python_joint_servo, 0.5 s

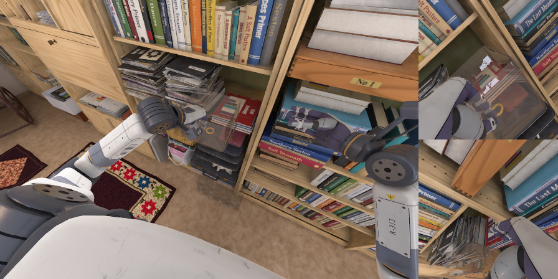R joints 23 28 -12 126 -123 61 -87, 523 -68 1161, 10 99 -9, 94 -12 -31, 96, tips 15 -12 123, 21 106 124, 4 106 125, -13 107 122, -28 104 102. L joints 18 48 -17 137 36 -78 31, 482 207 1036, 24 -8 -97, -93 27 -25, 0, tips 15 -38 124, 20 -51 126, 6 -49 125, -12 -46 121, -28 -49 109. Torso joints 750. Head 22 50. Camera 122 29 1457, 59 24 -77, 38 -93 0
right.servo_j([0.398, 0.485, -0.213, 2.200, -2.140, 1.071, -1.514])
right.gripper.move(0.096)
right.move_thumb(0.015, -0.012, 0.123)
right.move_index(0.021, 0.106, 0.124)
right.move_middle(0.004, 0.106, 0.125)
right.move_ring(-0.013, 0.107, 0.122)
right.move_little(-0.028, 0.104, 0.102)
left.servo_j([0.318, 0.835, -0.291, 2.390, 0.636, -1.364, 0.539])
left.gripper.move(0.000)
left.move_thumb(0.015, -0.038, 0.124)
left.move_index(0.020, -0.051, 0.126)
left.move_middle(0.006, -0.049, 0.125)
left.move_ring(-0.012, -0.046, 0.121)
left.move_little(-0.028, -0.049, 0.109)
torso.move(0.750)
head.move(0.387, 0.874)

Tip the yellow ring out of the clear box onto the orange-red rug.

right.servo_j([0.398, 0.485, -0.213, 2.202, -2.141, 1.071, -1.514])
left.servo_j([0.315, 0.836, -0.289, 2.393, 0.633, -1.361, 0.540])
left.move_thumb(0.018, -0.069, 0.109)
left.move_index(0.020, -0.032, 0.117)
left.move_middle(0.004, -0.040, 0.121)
left.move_ring(-0.012, -0.044, 0.120)
